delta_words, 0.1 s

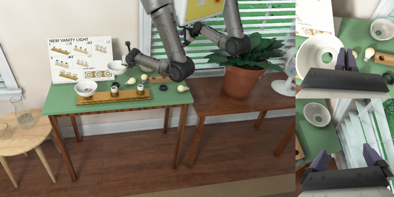R 250 644 1460, -60 67 44, 4 -53 85, 94. L -117 694 1203, -30 65 69, 95 19 23, 7. Base. Camera 874, 1 63 78, 100 -2 0

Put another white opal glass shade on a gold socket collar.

R right 0 L left 13 down 3 near 58 tipaway 1 ccw 7 tipleft 1 close 7 B500500500
